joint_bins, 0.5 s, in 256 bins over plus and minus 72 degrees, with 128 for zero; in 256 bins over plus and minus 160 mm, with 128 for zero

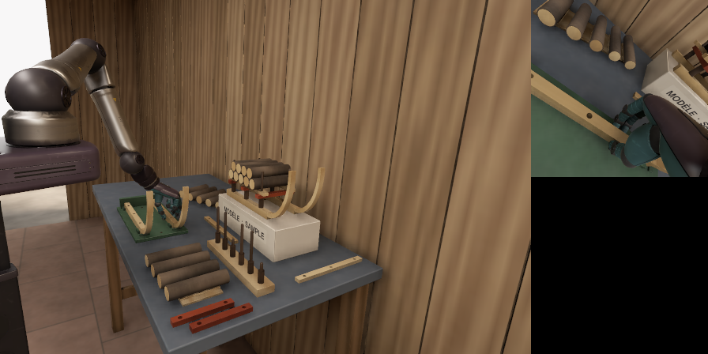R joints -49 70 -23 117 26 -26 37, 449 108 30, 0 -1 -100, 95 -30 0, 12, tips 15 32 124, 24 59 125, 6 60 125, -10 43 56, -22 41 51. Torso joints 847. Base. Camera -191 -846 465, 76 61 -24, 63 -77 4

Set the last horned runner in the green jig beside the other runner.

128 127 128 129 128 128 128 47 125 105 136 130 141 132 128 140 133 128 128 128 128 128 128 128 128 128 128
